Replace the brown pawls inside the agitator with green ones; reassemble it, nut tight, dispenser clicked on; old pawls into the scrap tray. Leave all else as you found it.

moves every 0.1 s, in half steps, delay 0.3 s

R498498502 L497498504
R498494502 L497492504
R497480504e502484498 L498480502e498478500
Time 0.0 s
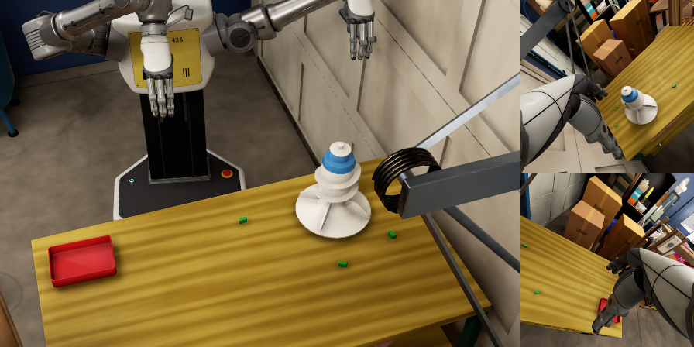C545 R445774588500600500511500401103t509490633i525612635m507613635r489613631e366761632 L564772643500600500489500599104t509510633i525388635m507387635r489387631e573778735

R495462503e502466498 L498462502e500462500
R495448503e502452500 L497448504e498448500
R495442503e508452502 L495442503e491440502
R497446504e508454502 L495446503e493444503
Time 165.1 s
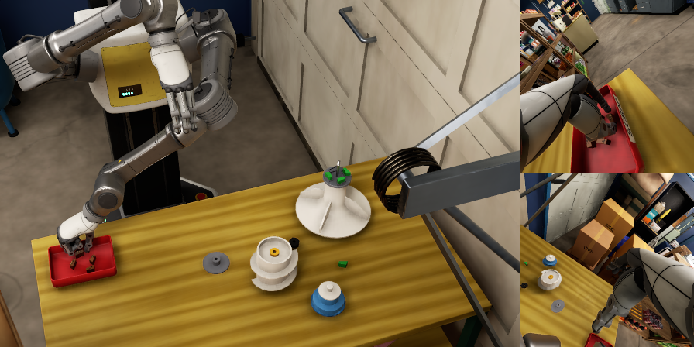C545 R458756553500600500532500405103t509490633i525612635m507613635r489613631e372742580 L379879554499600499594501533019t514475634i517428636m507452569r489455562e472787599

L586448500500464502500t500499500m500500504
L600452501500462502500
L608460499502460500500
L606464498502460500500
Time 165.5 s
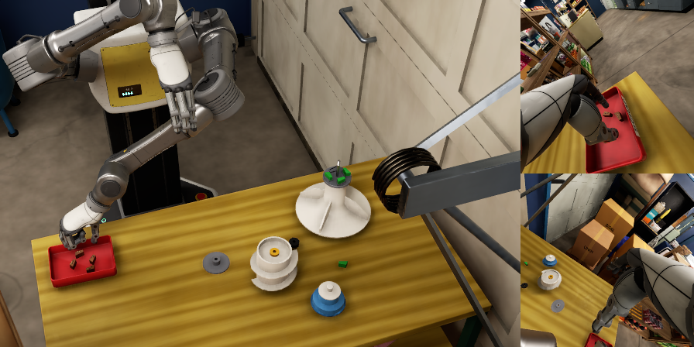C545 R458756553500600500532500405103t509490633i525612635m507613635r489613631e372742580 L386869554499600499590501544030t513482634i516418636m507453578r489456570e483779602

L608466499500460498500
L608468499500460498500e582486537
L611472497502460498500e574482539
L611474497502460500500e570486540
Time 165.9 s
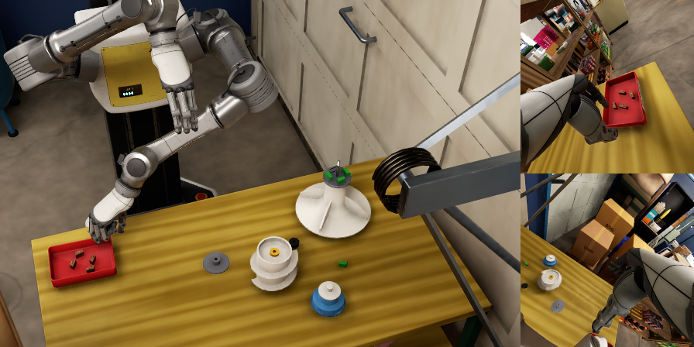C545 R459756553500600500532500405103t509490633i525612635m507613635r489613631e372743580 L405861553498600499576502565029t513481634i516418636m507453580r489456571e500778606

L611476497500462498500e565490541
L611478497500462498500e559488542
L611482497502460498500e557488544
L611482497502460498500e554490545
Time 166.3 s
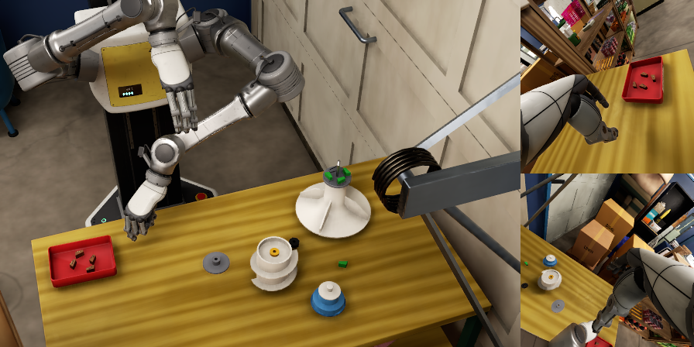C545 R459755554500600500532500405103t509490633i525612635m507613635r489613631e372742580 L430855552498600498552502585029t513481634i516418636m507453580r489456571e521775616

L611484497500460498500e548492544
L611486495500460498500e544492543
L613488496500460498500e541492543
L611490497500460498500e537496540
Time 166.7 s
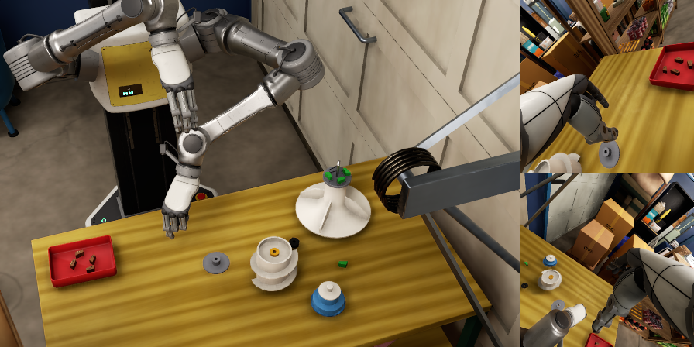C545 R459756554500600500532500405103t509490633i525612635m507613635r489613631e372742580 L453851551499600499526502596029t513481634i516418636m507453580r489456571e532773626

L611492497500460498500e533496539
L611492495500462500500e530498536
L611496495500462500500e524500531
L611498495500460498500
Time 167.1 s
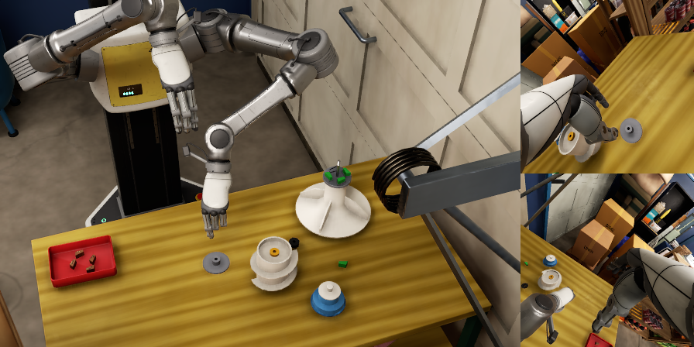C545 R459756554500600500532500405103t509490633i525612635m507613635r489613631e372742580 L474849550500600499502501600029t513481634i516418636m507453580r489456571e539772633

L611504497500460498500
L609506497500460498500
L609512497500460498500e513510515
L609514497500460498500e509512508
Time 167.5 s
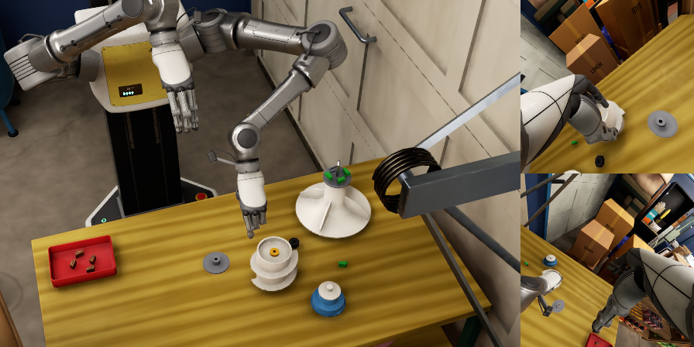C545 R459756554500600500532500405103t509490633i525612635m507613635r489613631e372742580 L497848548500600499474501597029t513481634i516418636m507453580r489456571e545772641

L609520497500460498500e507514505
L607528496500460498500
L603536496500460500500
L597542495500462500500
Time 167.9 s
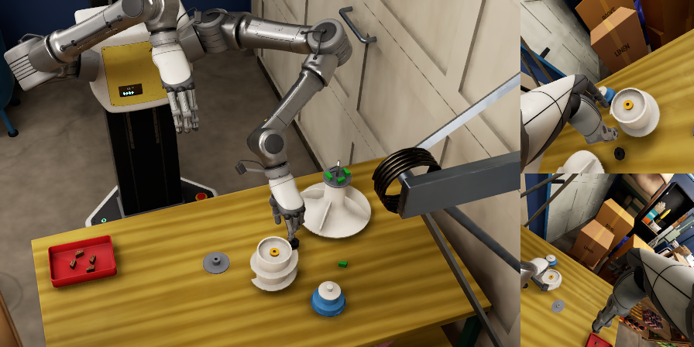C545 R459756554500600500532500405103t509490633i525612635m507613635r489613631e372742580 L523851547500600499445501583029t513481634i516418636m507453580r489456571e549774646

L591554495500462498500
L582566498498460498500e490544469
L565570499498460498500
L547566499498460498500
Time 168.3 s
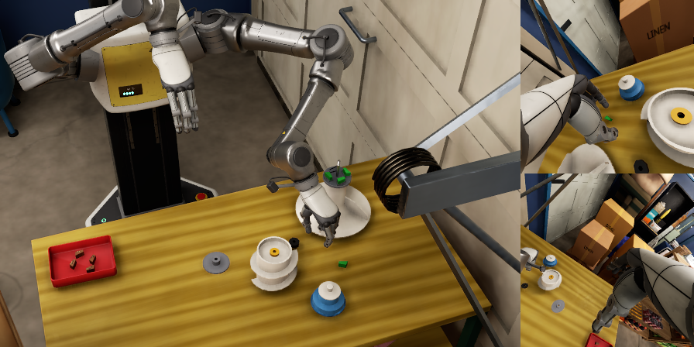C545 R459756554500600500532500405103t509490633i525612635m507613635r489613631e372742580 L545860546499600500424499565029t513481634i516418636m507453580r489456571e550781645

L529556500500464498500
L515542499500470498500
L502522498500482498500
hold
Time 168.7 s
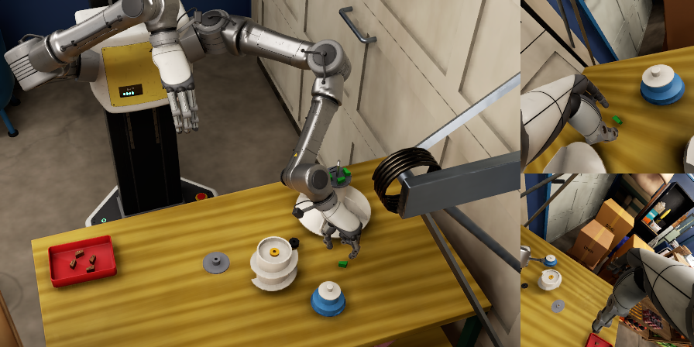C545 R459756554500600500532500405103t509490633i525612635m507613635r489613631e372742580 L558874546499600500409500541029t513481634i516418636m507453580r489456571e548790639

hold
hold
hold
hold
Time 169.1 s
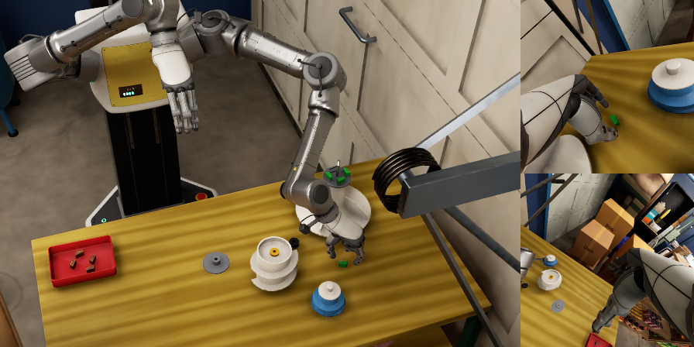C545 R459756554500600500532500405103t509490633i525612635m507613635r489613631e372742580 L559878545500600500405500530029t513481634i516418636m507453580r489456571e546792636

L496496499
L494496499
hold
hold
hold
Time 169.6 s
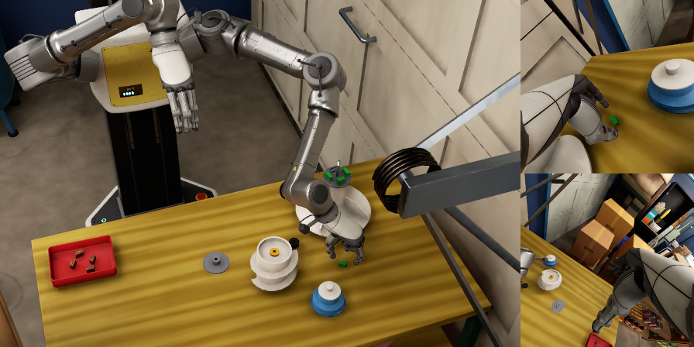C545 R459756554500600500532500405103t509490633i525612635m507613635r489613631e372742580 L559878545500600500405500531029t513481634i516418636m507453580r489456571e546792636

L497502504498498500500t500497500i500504499
L495508505t501495500i500506499
L495514505500498500500i500505500
L495514503t501496500i500504500
L498514502t500497500i500504500
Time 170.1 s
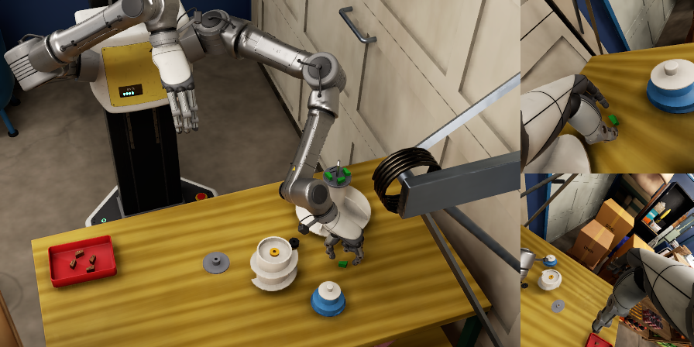C545 R459756554500600500532500405103t509490633i525612635m507613635r489613631e372742580 L559879545500600499404500530025t514479634i516421635m507453580r489456571e546793636

L498510502t500497500i500505500
Lt501497500
L498500502t501496500i500504500
Li500505500
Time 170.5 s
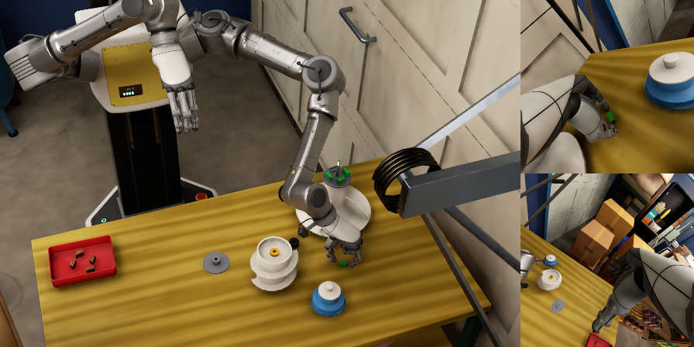C545 R459756554500600500532500405103t509490633i525612635m507613635r489613631e372742580 L558883545500600500404500529019t514474634i516426635m507453580r489456571e545795635

Lt501497500
Lt500497500i500505500
Lt500497500i500505500
Lt500497500i500505500
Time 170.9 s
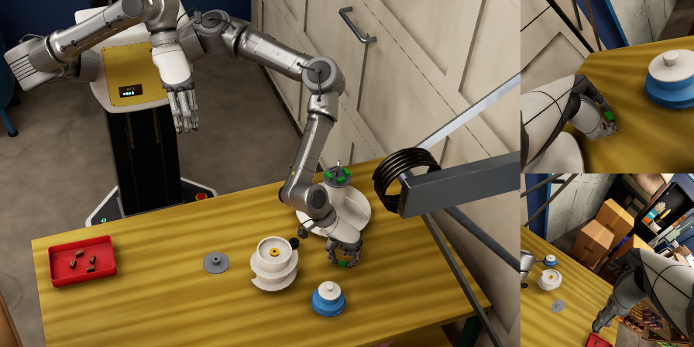C545 R459756554500600500532500405103t509490633i525612635m507613635r489613631e372742580 L558883545500600500404500529012t515470634i517431635m507453580r489456571e545795635

Lt500499500i500502499
Lt500494499i501506498m500500499r500500499
Lt501490497i502509497m500500496r500500497
Lt501488497i502510497
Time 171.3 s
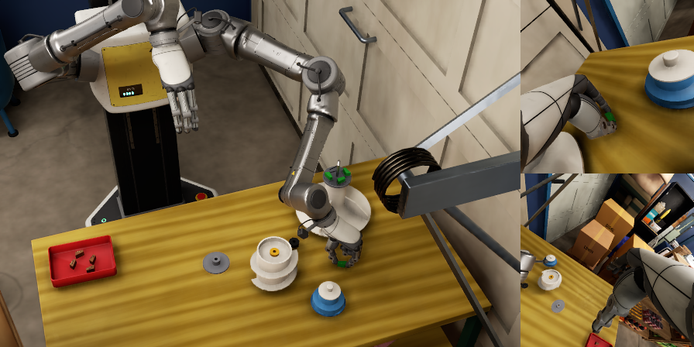C545 R459756554500600500532500405103t509490633i525612635m507613635r489613631e372742580 L558883545500600500404500529010t515469634i517434636m507453580r489456571e545795635

Lt501488497i501511497m500500497r500500497
Lt501489497m500500497r500500497
Lt501489497m500500497r500500497
Lt501489497m500500497r500500497
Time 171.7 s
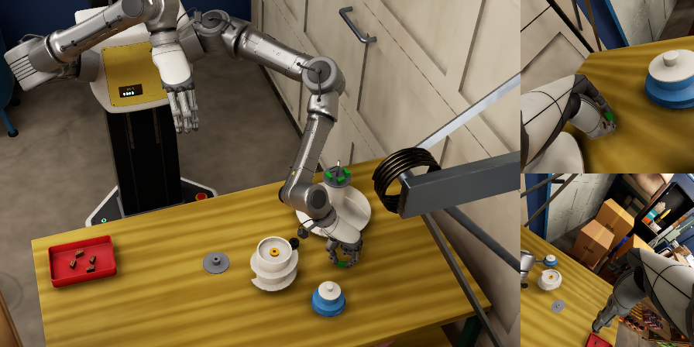C545 R459756554500600500532500405103t509490633i525612635m507613635r489613631e372742580 L558883545500600500404500529008t516468634i517435635m507453576r489456568e545795635

Lt501489497m500500497r500499497
hold
L498496502t501489497m500500497r500499497
L498488502
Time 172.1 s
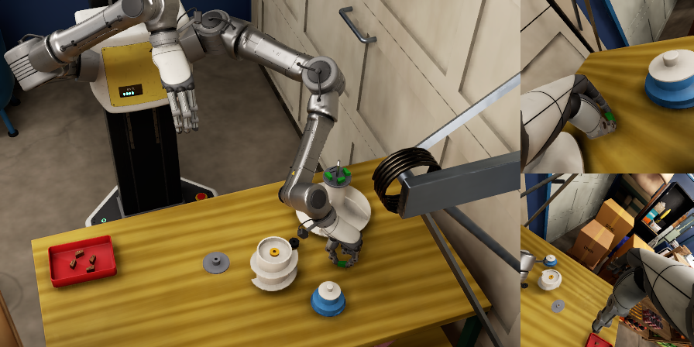C545 R459756554500600500532500405103t509490633i525612635m507613635r489613631e372742580 L558883545500600500404500529008t516468634i517435636m507453573r489456564e545795635

L497478504t501489497m500499497r500499498
L496462507500494500500t501489497i502511496e496478497
L495446513500486500500t501489497e496466499
L496424522500480500500t501489497
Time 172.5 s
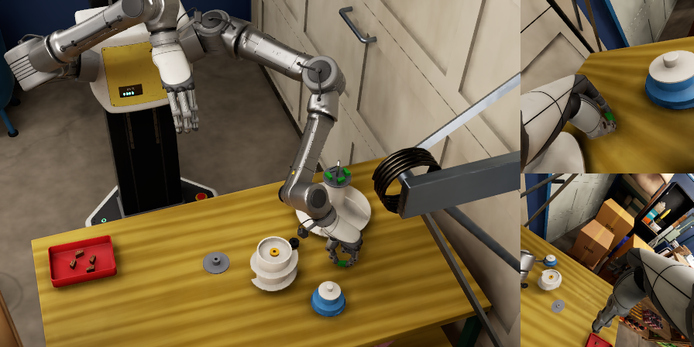C545 R459756554500600500532500405103t509490633i525612635m507613635r489613631e372742580 L558881545500600500404500529008t516468634i517435636m507452569r489455561e546794636

L495408534500478500500t501489497
L493402546500478498500t501489497
L493402556500478498500t501489497e510444531
L494406564502478500500t501489497e511444537
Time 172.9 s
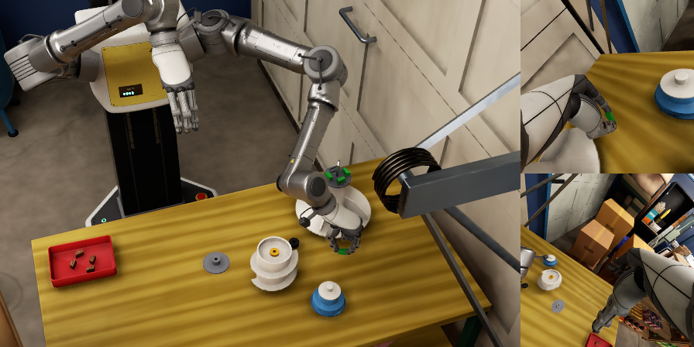C545 R459756553500600500532500405103t509490633i525612635m507613635r489613631e372742580 L558868549500600499402500517008t516468634i517435635m507452568r489454560e547785639

L492408570502478500500e512446543
L491414578502478500500e513452547
L490418582502478500500e513456549
L489424586502478500500e512462553
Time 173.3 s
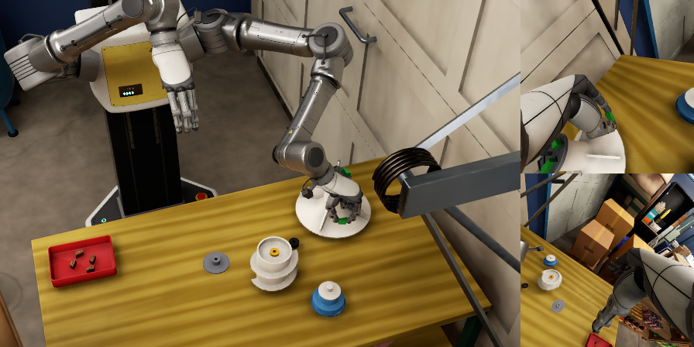C545 R459756554500600500532500405103t509490633i525612635m507613635r489613631e372742580 L557851560501600499400501504008t516468634i517435635m507452568r489454560e550776645

L489430589502478500500e512466555
L489438596504478501500e511468559
L489446598504478499500
L490468594502480498500
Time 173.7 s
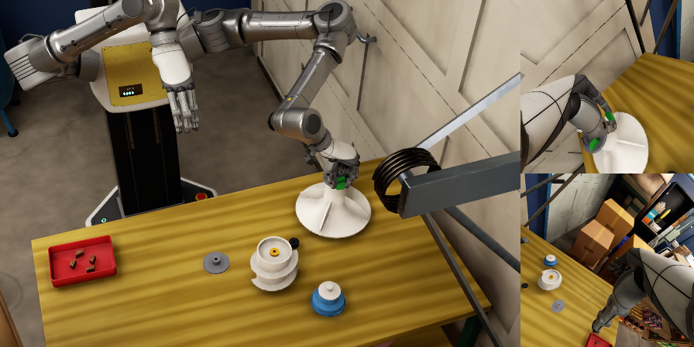C545 R459756554500600500532500405103t509490633i525612635m507613635r489613631e372742580 L556835576501600498401501489008t516468634i517435635m507452568r489454560e553766658

L490492584502484500500
L494524554
L496546522504496501500
L498554502
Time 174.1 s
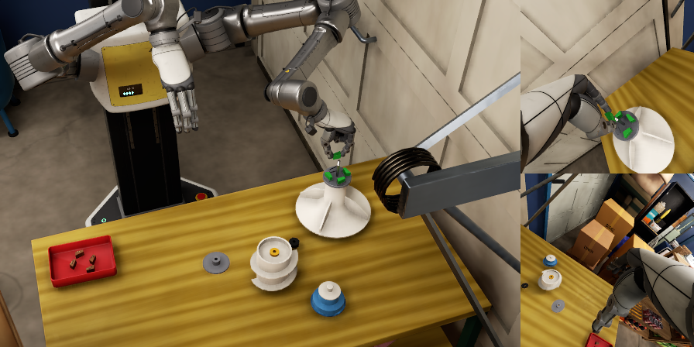C545 R459755554500600500532500405103t509490633i525612635m507613635r489613631e372742580 L554827597502600499404502474008t516468634i517435635m507452568r489454560e557761675

L498548498
L498538502
L497530506
L497520504
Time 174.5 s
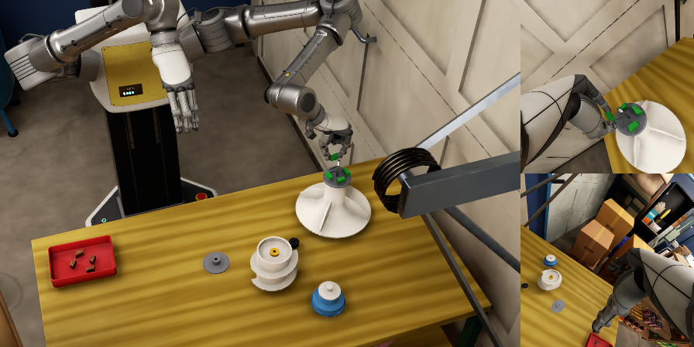C545 R459756553500600500532500405103t509490633i525612635m507613635r489613631e372743580 L554837600502600500404502472008t516468634i517435635m507452568r489454560e558765674

L498512502
L496504499
hold
L498498502
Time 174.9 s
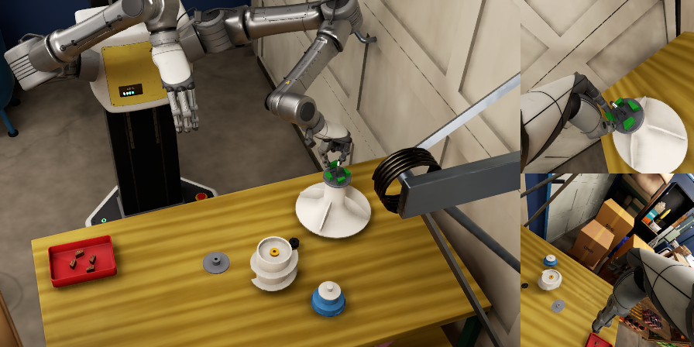C545 R459755554500600500532500405103t509490633i525612635m507613635r489613631e372742580 L554842600502600500404502472008t516468634i517435635m507452568r489454560e558767673

Le497494495
hold
hold
L499500504489500504500
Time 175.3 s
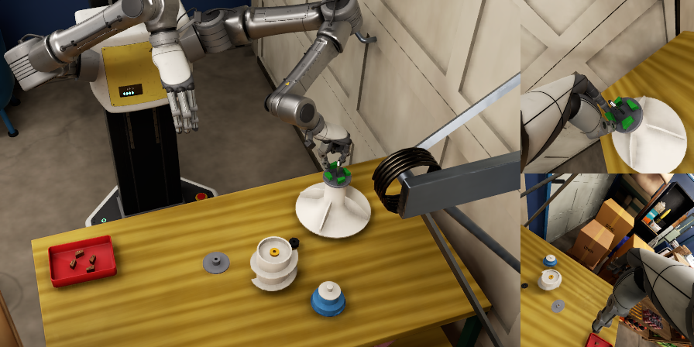C545 R459756554500600500532500405103t509490633i525612635m507613635r489613631e372742580 L554842600502600500404502472008t516468634i517435635m507452568r489454560e558767673

L501502504480500508500
L503506507480500508500
L501506504487500506500
L499504504
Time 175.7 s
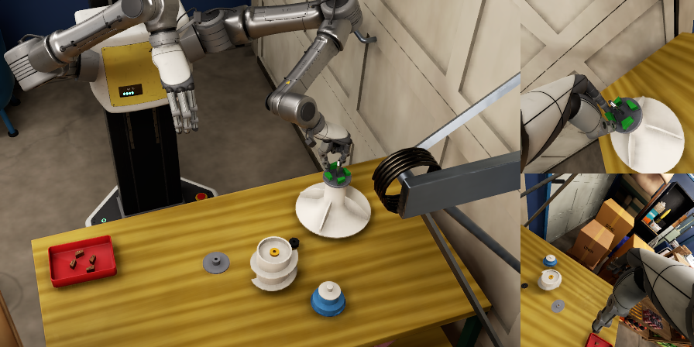C545 R459756553500600500532500405103t509490633i525612635m507613635r489613631e372742580 L554843600500600496404499472008t516468634i517435635m507452568r489454560e559766674

L497500504502500500500
L498500502509500496500
L496500497514500493500
L495500495516500493500
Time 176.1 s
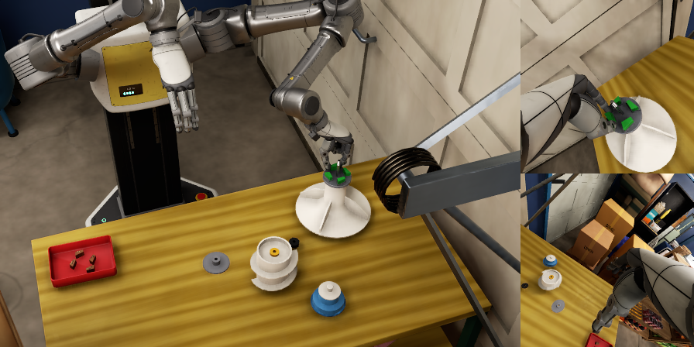C545 R459756554500600500532500405103t509490633i525612635m507613635r489613631e372742580 L555844600496599488404493472008t516468634i517435635m507452568r489454560e560768680

L494500497514500493500
L496498499509500496500
L496498501
hold
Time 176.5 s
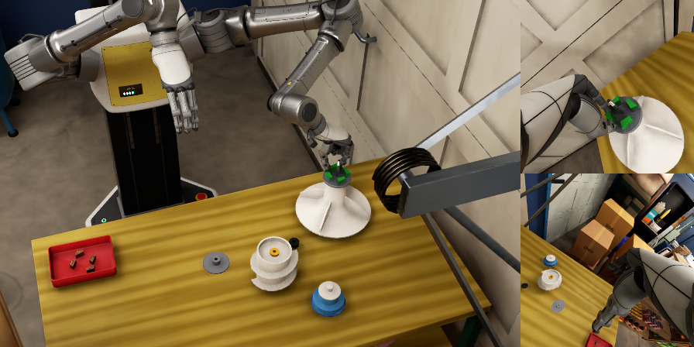C545 R459756554500600500532500405103t509490633i525612635m507613635r489613631e372743580 L554845600500600497404499472008t516468634i517435635m507452568r489454560e559768675

hold
hold
hold
Lt501494499i501505499
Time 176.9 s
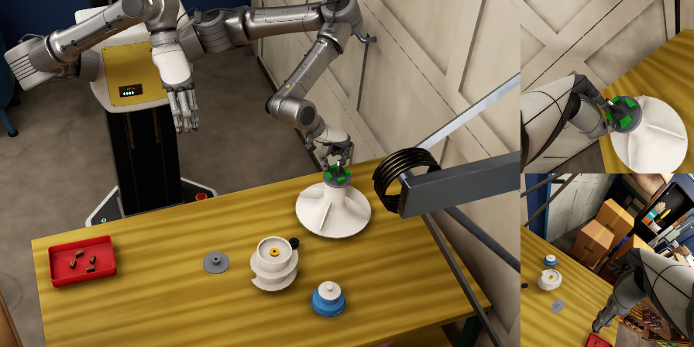C545 R459756554500600500532500405103t509490633i525612635m507613635r489613631e372742580 L554845600501600500404501472008t516468634i517435635m507452568r489454560e559768672

Lt500499500i500501500
Lt500501500i500499500
hold
Lt500501500i500499500
Lt500501500
Lt499505500i499495500m500500501r500500501
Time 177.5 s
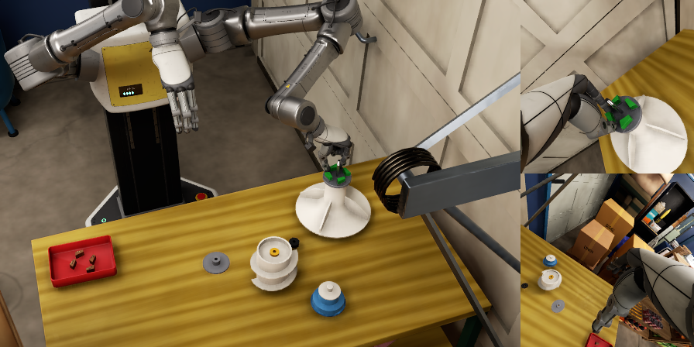C545 R459756554500600500532500405103t509490633i525612635m507613635r489613631e372742580 L554845600501600500404501472011t515469634i517433636m507452568r489454560e559768672

L498496502t499508500i500490500m500499504r500502505
L498490502t498510500i499487500m500501504r500503507
L498482502t499509500i500489500m500501508r500502507
L498474502t499505500m500502508r500500506
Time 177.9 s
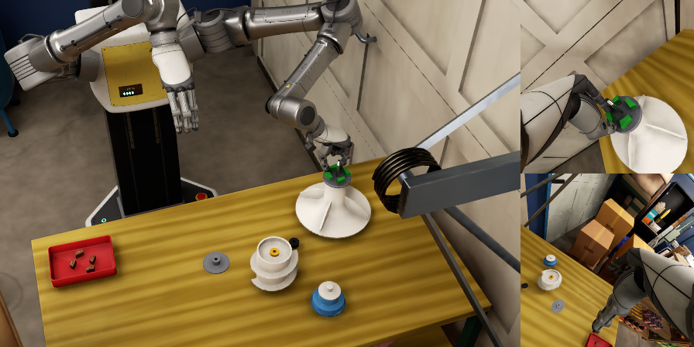C545 R459756554500600500532500405103t509490633i525612635m507613635r489613631e372742580 L554845600501600500404501472016t515473634i517430636m507452569r489454561e559768672

L496468499500502500500i500497500m500500506r500500504
L491452496500514500500m500500503
L483434493500526500500
L469420484500534500500e491470513
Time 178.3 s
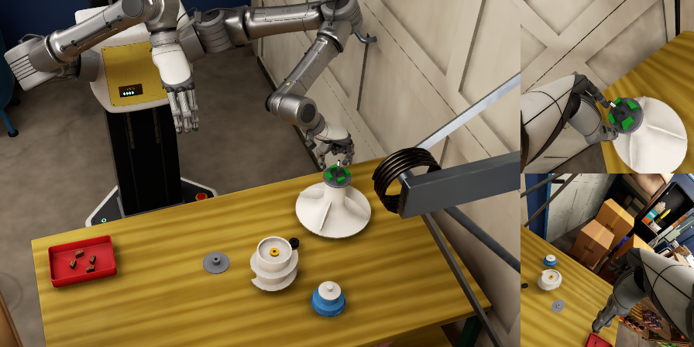C545 R459756554500600500532500405103t509490633i525612635m507613635r489613631e372742580 L554841600501600500404501472031t513482634i517417636m507453578r489457570e558766674

L452420474500538500500
L432436460500540500500
L420458452500540500500
L415486447500538500500
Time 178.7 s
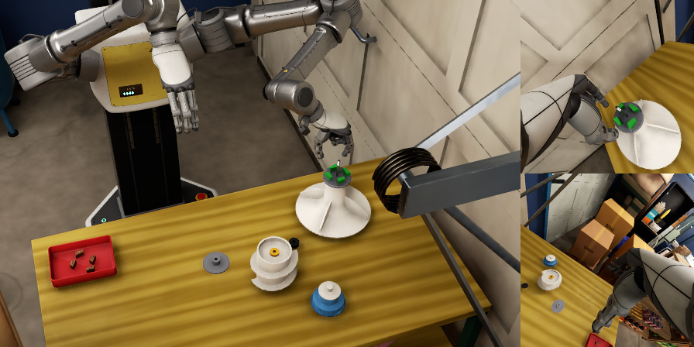C545 R459756554500600500532500405103t509490633i525612635m507613635r489613631e372743580 L550828597501600500400501491031t513482634i516417636m507453580r489457571e557761676

L411508446500538500500e479494439
L412524448500540500500e480500437
L414534449500540502500e481510439
L416542451498538502500e482520437
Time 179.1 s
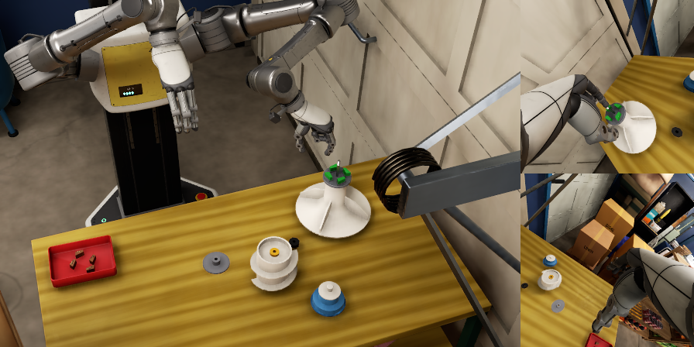C545 R459756553500600500532500405103t509490633i525612635m507613635r489613631e372743580 L534821587502600500402502518031t513482634i516417636m507453580r489457571e553758667

L420550452498538502500e482526437
L422554452500540502500e481530439
L423558454500540502500e481538439
L425560455498538502500e481540441
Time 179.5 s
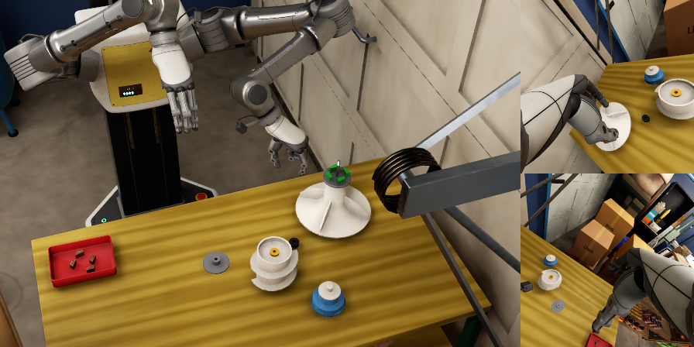C545 R459756554500600500532500405103t509490633i525612635m507613635r489613631e372742580 L517829577502600500411502545031t513482634i516417636m507453580r489457571e549761655

L429562456498538502500e482542446
L431566458500540500500e478546445
L431568458500540500500e478550447
L431572458498540502500e476554448
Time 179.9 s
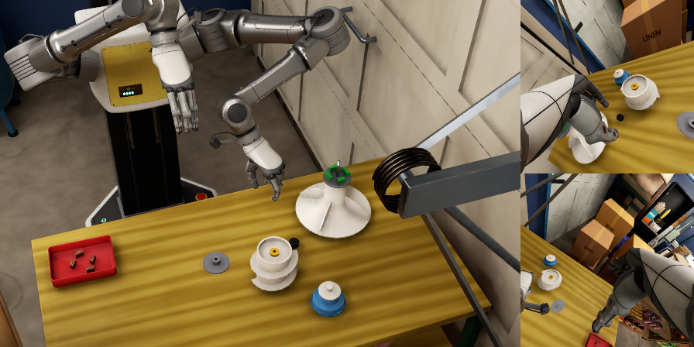C545 R459756554500600500532500405103t509490633i525612635m507613635r489613631e372742580 L502841567501600500426501568031t513482634i516417636m507453580r489457571e545768643

L434574461498538502500
L438574463500538502500
L442574464500540502500
L449572468498540502500
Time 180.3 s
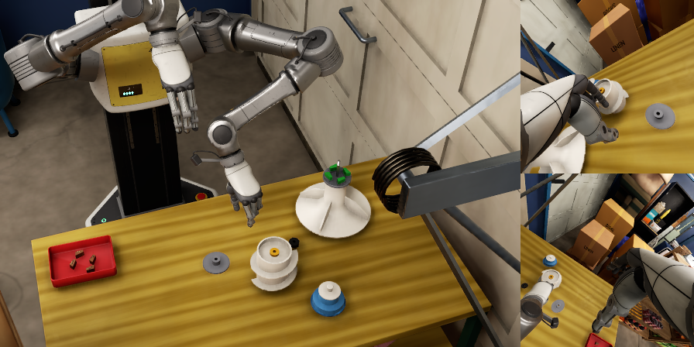C545 R459756554500600500532500405103t509490633i525612635m507613635r489613631e372742580 L489853559501600500445501584031t513482634i516417636m507453580r489457571e541774634

L458564475498538502500e488546479
L471550482498534502500
L482536488500530502500
L493520496500518502500
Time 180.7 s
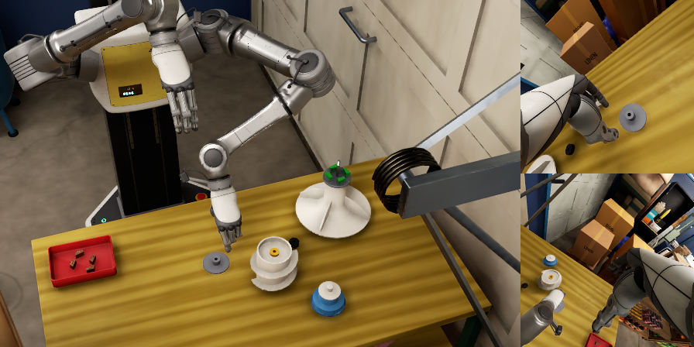C545 R459756553500600500532500405103t509490633i525612635m507613635r489613631e372742580 L477868551501600500471500596031t513482634i516417636m507453580r489457571e537786627

hold
hold
L500498502498500500500
hold
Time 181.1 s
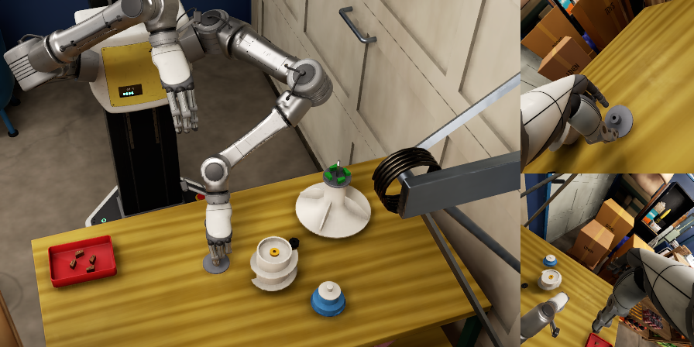C545 R459756554500600500532500405103t509490633i525612635m507613635r489613631e372742580 L473877549501600500491500600031t513482634i516417636m507453580r489457571e536791625

hold
hold
hold
hold
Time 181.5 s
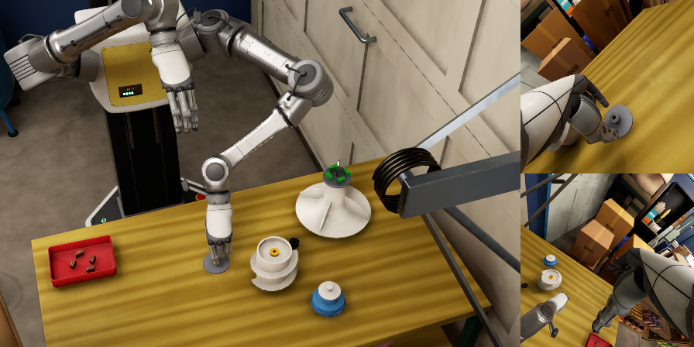C545 R459756554500600500532500405103t509490633i525612635m507613635r489613631e372742580 L473877549501600499491501600031t513482634i516417636m507453580r489457571e536791625

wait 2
L498504500502500500500t501496500i500504500
L498512498t501495500i500505500
L498518498t501495500i500506500
L498520500t501496500i500506500
L498518502t501496500i500506500
L500514502t501496500i500506500
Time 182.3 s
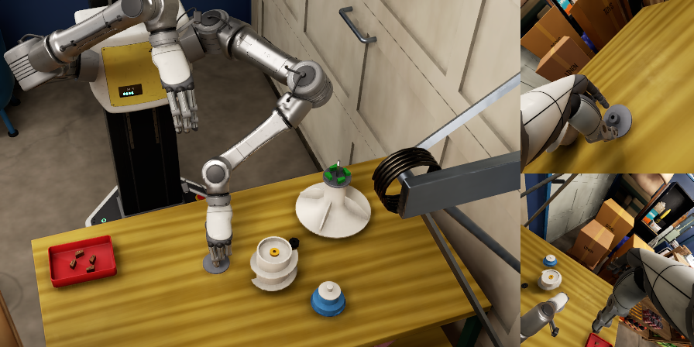C545 R459756554500600500532500405103t509490633i525612635m507613635r489613631e372742580 L473879548500600500491500600025t514478634i516421636m507453580r489457571e535793625

L500506502t501496500i500506500
Lt501496500i500506500
L498498502t501496500i500506500
Lt501496500i501507500
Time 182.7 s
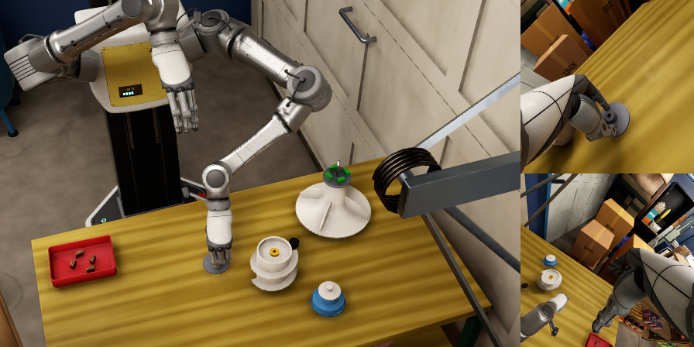C545 R459756554500600500532500405103t509490633i525612635m507613635r489613631e372742580 L473882548500600500491500600017t515474634i517428636m507453580r489457571e535795624

Lt501496500i501507500
Lt500501500
Lt500495499i500506498
Lt501489497i501509496m500500497r500499497
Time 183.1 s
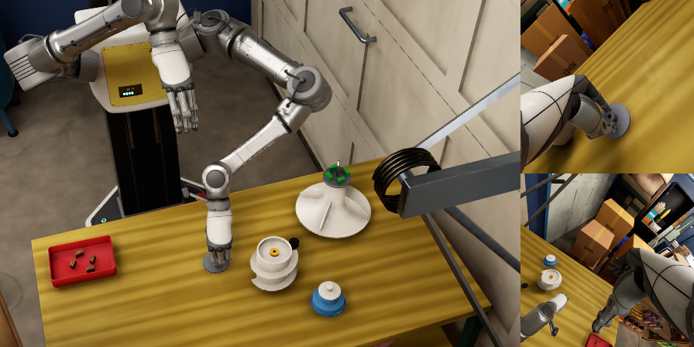C545 R459756554500600500532500405103t509490633i525612635m507613635r489613631e372742580 L473882548500600500491500600010t515470634i517435636m507453580r489457571e535796624

Lt502484496i502512495r500500497
Lt501485496m500500496r500500497
Lt501486496i502513496m500500497r500500497
Lt501486497m500500497r500500497
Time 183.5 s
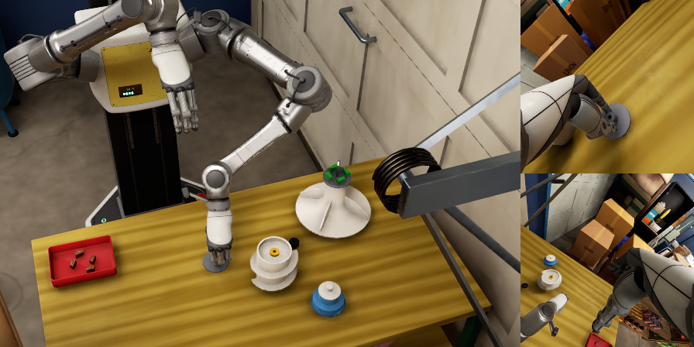C545 R459756553500600500532500405103t509490633i525612635m507613635r489613631e372742580 L473882548500600500491500600008t515469634i517437635m507453577r489456569e535796624

Lt501486497m500500497r500500497
L498490502t501486496m500500497r500499497
L500480502t501486496m500500497r500499497
L509464506t501486496m500500497r500499497
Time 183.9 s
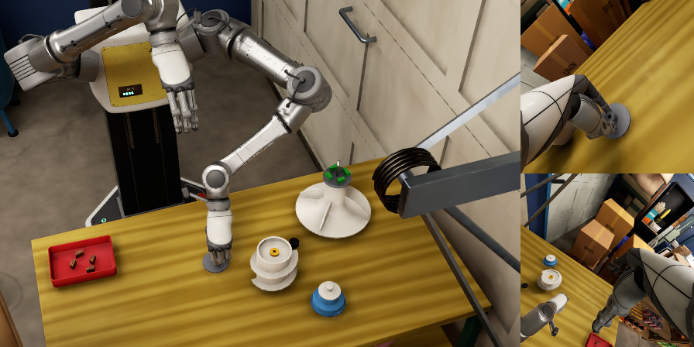C545 R459756554500600500532500405103t509490633i525612635m507613635r489613631e372742580 L473882548500600500491500600008t515469634i517437636m507453574r489456565e535796624

L520448514t501487496m500500497e513458517
L536432523t501487496m500500497r500499498e526442534
L551424530500498500500t501487496m500499498e535440548
L564422537t501487497r499498499e545442564
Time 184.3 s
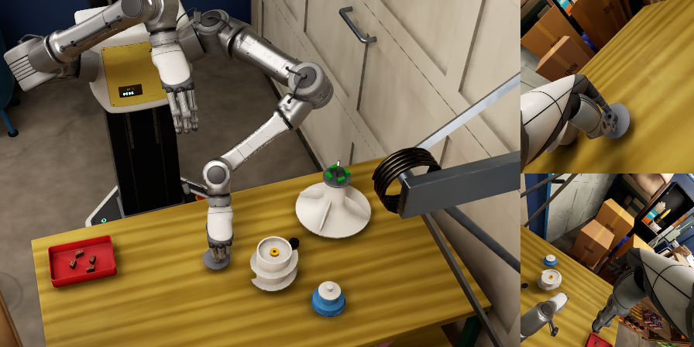C545 R459756553500600500532500405103t509490633i525612635m507613635r489613631e372742580 L474877549500600500491500600008t515469634i517437636m507452571r489455562e536793625

L571422543t501487497e543442572
L575426545502498500500t501487497e543446580
L577430546t501486496e539448583
L581432546t501486496e534454586
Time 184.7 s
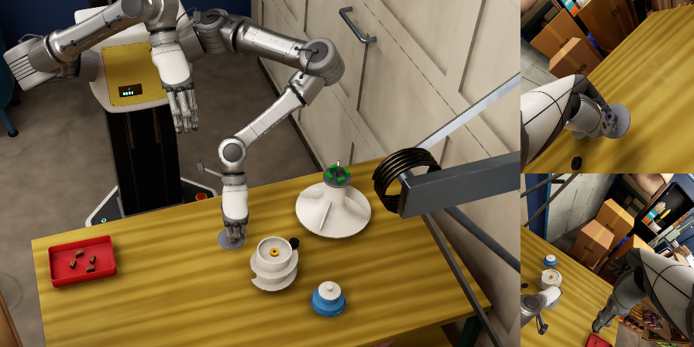C545 R459756554500600500532500405103t509490633i525612635m507613635r489613631e372742580 L485862555500600500490500600008t515469634i517437636m507452568r489454560e543781635

L583434547t501487496e531460590
L584440549500498498500t501487497e527464591
L584442549t501487497
L584444549502498500500t501487496
